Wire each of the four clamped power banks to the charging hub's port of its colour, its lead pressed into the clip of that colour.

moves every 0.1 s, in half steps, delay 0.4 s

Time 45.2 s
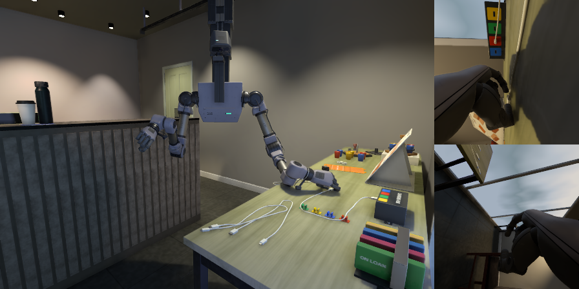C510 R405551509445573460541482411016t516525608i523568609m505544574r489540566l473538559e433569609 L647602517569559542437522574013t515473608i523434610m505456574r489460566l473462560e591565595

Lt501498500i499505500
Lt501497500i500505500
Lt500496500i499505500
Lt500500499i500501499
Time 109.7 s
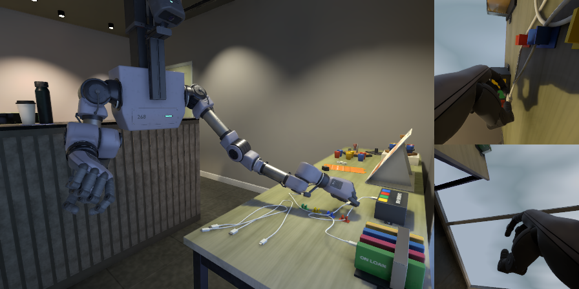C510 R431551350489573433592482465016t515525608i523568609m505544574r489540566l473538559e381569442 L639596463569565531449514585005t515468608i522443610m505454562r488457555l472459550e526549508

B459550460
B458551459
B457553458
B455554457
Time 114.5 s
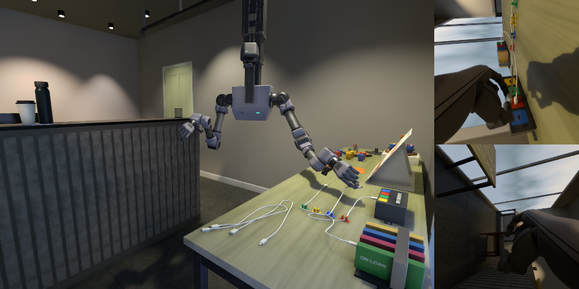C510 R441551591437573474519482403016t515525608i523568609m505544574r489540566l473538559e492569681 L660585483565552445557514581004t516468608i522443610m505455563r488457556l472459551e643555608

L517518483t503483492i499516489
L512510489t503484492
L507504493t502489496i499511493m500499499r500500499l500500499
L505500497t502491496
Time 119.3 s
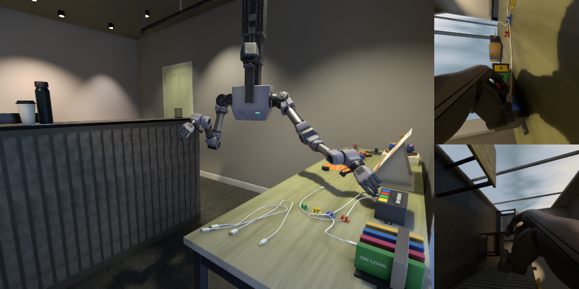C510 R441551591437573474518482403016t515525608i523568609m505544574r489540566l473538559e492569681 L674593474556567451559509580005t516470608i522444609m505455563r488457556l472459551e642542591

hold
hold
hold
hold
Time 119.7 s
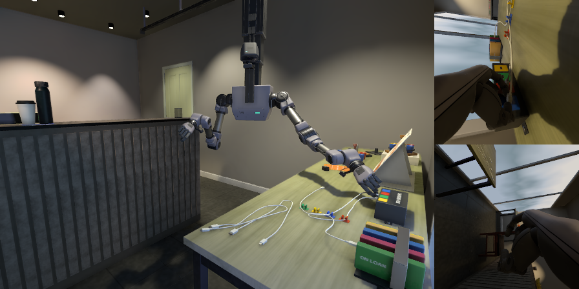C510 R441551590437573474518482403016t515525608i523568609m505544574r489540566l473538559e492569681 L674592474556568452559509580004t516469608i522444610m505455563r488457556l472459551e642542591

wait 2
Lt502480490
Lt501490496i499509494
L503500498t501500500i500501500
L503500498500500497500t500501500i500499500
Lt500501500
Lt500501500i500498500
Lt500502500i500497500
Lt500505501i501493501m500500501r500501501l500501501
Lt500504500i501490501m500501505r500502504l500501504
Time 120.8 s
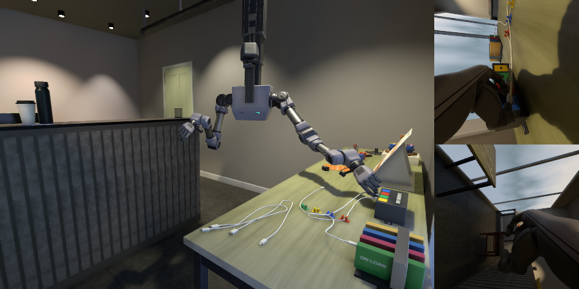C510 R441551591437573474518482403016t515525608i523568609m505544574r489540566l473538559e492569681 L674592474556567452559509580006t516471608i522444610m505455563r488457556l472459551e642542591

Lt500501500i501490501m500502507r500503506
Lt500498500i501491501m500502508r500503507l500501504
Lt500496500i501493501m500500506r500501505l500501504
Li500496501m500499504r500500504
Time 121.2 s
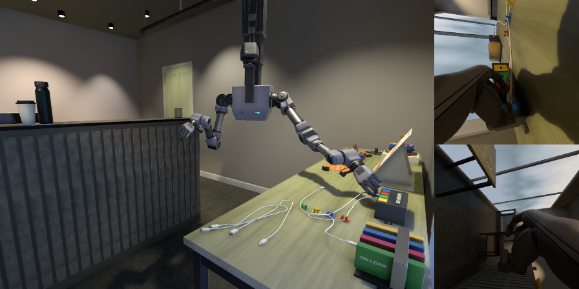C510 R441551591437573474518482403016t515525608i523568609m505544574r489540566l473538559e492569681 L675592474557567452559508580009t516473608i522443609m505455563r488457556l472459551e642542591

L497504502i500498501l500501503
Ll500501502
L493506505501500502500i500500501m500500501r500500501
L490506510500498503500i500500501
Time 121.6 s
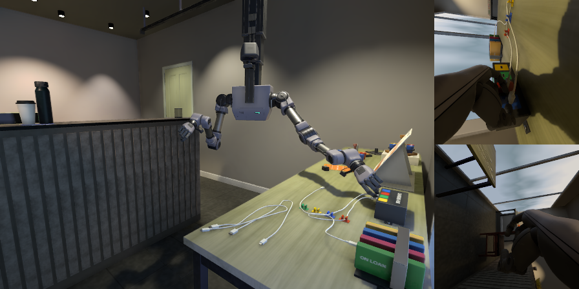C510 R441551590437573474518482403016t515525608i523568609m505544574r489540566l473538559e492569681 L675592473557567451559508580013t516473609i523433609m505458572r489460563l473461556e642542591

L485506518501496504500i500501501
L480506524501496504500i500502501
L481506521501496504500
L484504516498496504500i500502500
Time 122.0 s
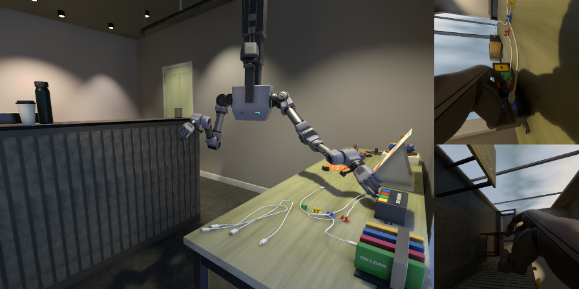C510 R441551590437573474518482403016t515525608i523568609m505544574r489540566l473538559e492569681 L674592474556567451559509580012t516471608i523433609m505456574r489460566l473462559e642543592

L491502509t499500500i500502499
Li500501499
L500500500501500502500
L500500500
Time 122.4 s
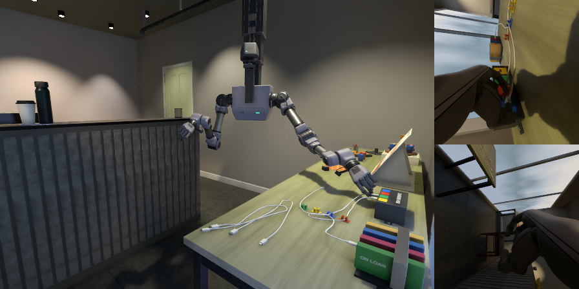C510 R441551591437573474518482403016t515525608i523568609m505544574r489540566l473538559e492569681 L671593478555569453556511582011t516471608i523434611m505457574r489460566l473462559e643547597

hold
hold
Lt500497500i499504500
Lt500496500i499505500
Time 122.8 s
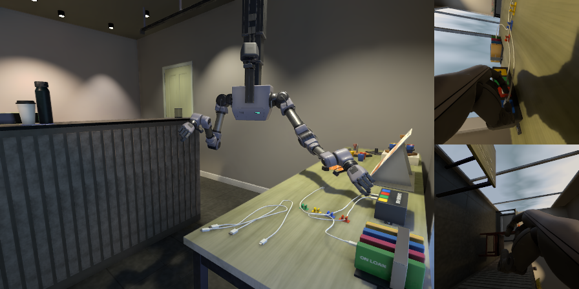C510 R441551590437573474518482403016t515525608i523568609m505544574r489540566l473538559e492569681 L670593479555569453555512583010t515471608i522436610m505457574r489460566l473462559e644548599

Li499505500
Lt500497500i499505500
Lt500497500i499505500
Li499505500
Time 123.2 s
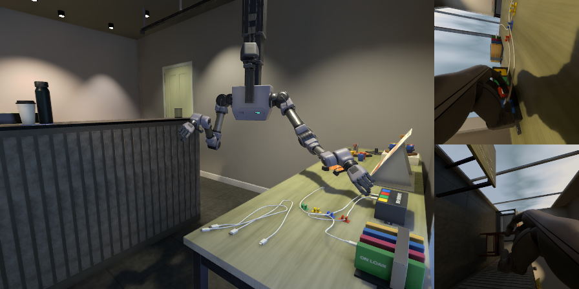C510 R441551590437573474518482403016t515525608i523568609m505544574r489540566l473538559e492569681 L670593479555569453555512583008t515470609i522438610m505457574r489460566l473462559e644548599

Lt500497500i499505500
Lt500496500i499505500
Lt500496500i499505499
Lt500496500i499505499
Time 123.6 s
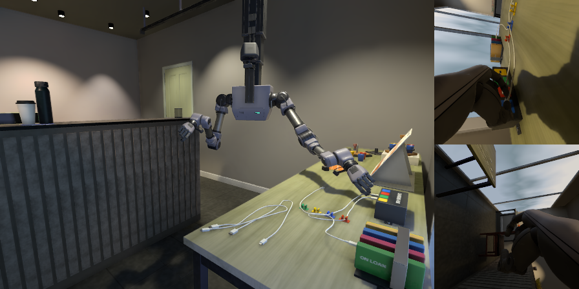C510 R441551590437573474518482403016t515525608i523568609m505544574r489540566l473538559e492569681 L670593479555569453555512583001t515466609i522444610m505457574r489460566l473462559e644548599

Lt500496500i499505498
Lt500495499
Li500501499
Lt501495497i500506496
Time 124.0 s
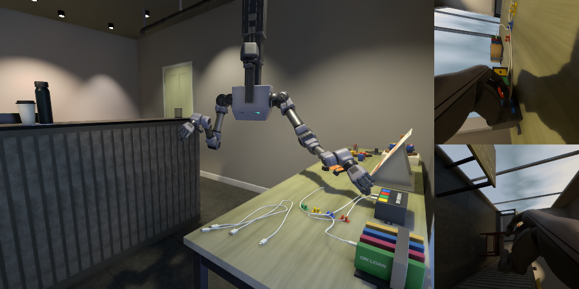C510 R441551590437573474518482403016t515525608i523568609m505544574r489540566l473538559e492569681 L670593479555569453555512583000t515462609i521449610m505457574r489460566l473462559e644548599

Lt502487492i499513490m500500497r500500497l500500498
Lt504481487i499519484
L503500498t504479486i499520483m500500497r500500497l500500497
L504500495m500500497r500500497
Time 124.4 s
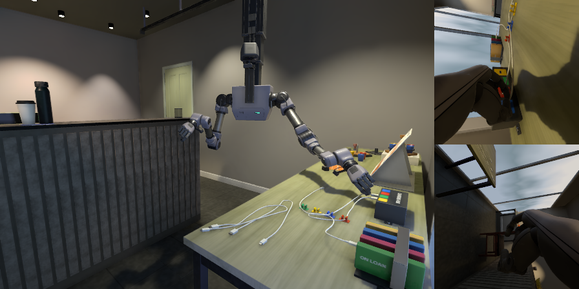C510 R441551590437573474518482403016t515525608i523568609m505544574r489540566l473538559e492569681 L670593479555569453555512583000t515461609i521449611m505457574r489460566l473462559e644548599

L505498494m500500497r500500497l500500498
L507496493m500500497l500500498
L510494490t504480487m500500497r500500497l500500498
L512494489m500500497l500500498
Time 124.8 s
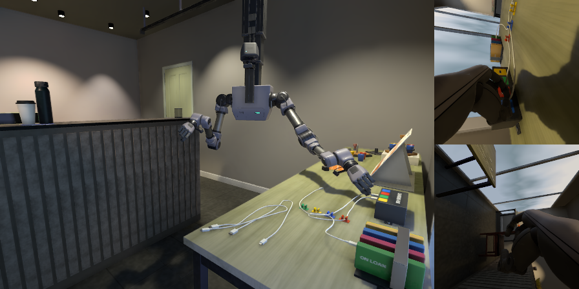C510 R441551591437573474518482403016t515525608i523568609m505544574r489540566l473538559e492569681 L670593479555569453555512583000t515460609i521450610m505456571r489460563l473462557e644548599

L514492488i499519484m500500497r500499497l500499498
L517490486m500500497l500499498
L518488485r500499498l500499498
L520488483m500499498r500499499l500499498
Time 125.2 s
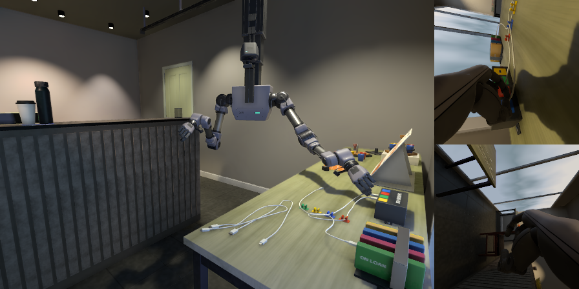C510 R441551591437573474518482403016t515525608i523568609m505544574r489540566l473538559e492569681 L670594478555570454555512583000t515460608i521450610m505456567r489460559l473462555e643547598

L522486482r500499499
L525486480m500499499r500498499l500499499
hold
L521490488t504480489
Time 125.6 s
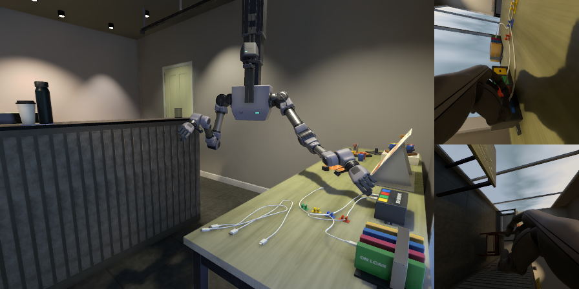C510 R440551591437573475518482403016t515525608i523568609m505544574r489540566l473538559e492569681 L671594478554570454555512583000t515460608i521450609m505456564r488459557l473461552e643546596

hold
hold
hold
hold
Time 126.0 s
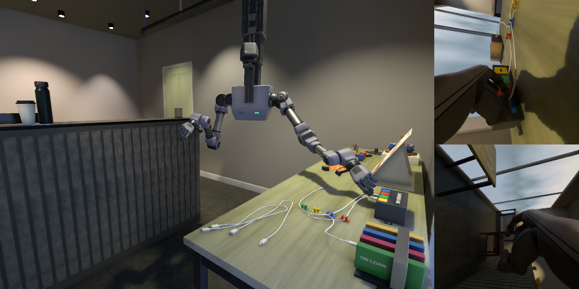C510 R440551591437573475518482403016t515525608i523568609m505544574r489540566l473538559e492569681 L671593477554570454555512583000t515460607i521451609m505455563r488457556l472460551e643545595

L517492490i499518486
L514494492t503486492i499512490m500500502r500501502l500501502
L509498496t501500498i500497497m500501507r500503506l501502505
L506500498t500511501i501486500m500500508r500501507l500501506
Lt501513502i502484501m500500506r500503507l500500506
L503500498t500514503i501485503m500500506r500501505l500501504
Lm500501504l500501503
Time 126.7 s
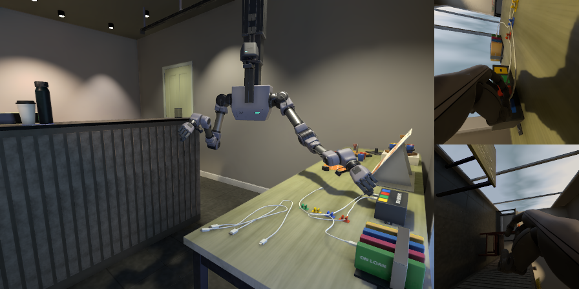C510 R441551591437573474519482403016t515525608i523568609m505544574r489540566l473538559e492569681 L671593477554570454555512583000t515460607i521451609m505455563r488457556l472460551e643546595

Li500499500r500500502
L498498501t500499500i500501500
L497494502i500502500
L493486507
